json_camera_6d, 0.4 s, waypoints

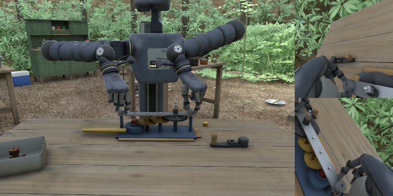R -95 41 824, 1 96 27, 49 23 -84, 14, tips 6 26 124, 24 65 125, 7 45 66, -10 42 59, -22 41 54. L 163 40 818, 2 96 28, -61 -21 76, 8, tips 15 -32 124, 15 -65 125, 6 -45 63, -10 -43 56, -22 -42 51. Base. Camera 360, -1 -96 -27
{"right": {"position": [-0.095, 0.041, 0.824], "rotation": [0.873, -0.142, 0.467, 0.488, 0.233, -0.841], "gripper": 0.014, "thumb": [0.006, 0.026, 0.124], "index": [0.024, 0.065, 0.125], "middle": [0.007, 0.045, 0.066], "ring": [-0.010, 0.042, 0.059], "little": [-0.022, 0.041, 0.054]}, "left": {"position": [0.163, 0.040, 0.818], "rotation": [-0.790, 0.183, -0.585, -0.613, -0.212, 0.761], "gripper": 0.008, "thumb": [0.015, -0.032, 0.124], "index": [0.015, -0.065, 0.125], "middle": [0.006, -0.045, 0.063], "ring": [-0.010, -0.043, 0.056], "little": [-0.022, -0.042, 0.051]}, "base": [0.000, 0.000, 0.000]}

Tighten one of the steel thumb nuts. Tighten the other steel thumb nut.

{"right": {"position": [-0.097, 0.042, 0.825], "rotation": [0.873, -0.143, 0.467, 0.488, 0.234, -0.841], "gripper": 0.000, "thumb": [0.010, 0.046, 0.122], "index": [0.022, 0.044, 0.120], "middle": [0.007, 0.045, 0.068], "ring": [-0.010, 0.042, 0.060], "little": [-0.021, 0.041, 0.054]}, "left": {"position": [0.161, 0.040, 0.816], "rotation": [-0.783, 0.178, -0.596, -0.622, -0.212, 0.754], "gripper": 0.000, "thumb": [0.015, -0.045, 0.120], "index": [0.018, -0.049, 0.120], "middle": [0.006, -0.044, 0.064], "ring": [-0.010, -0.043, 0.056], "little": [-0.021, -0.042, 0.051]}, "base": [0.000, 0.000, 0.000]}
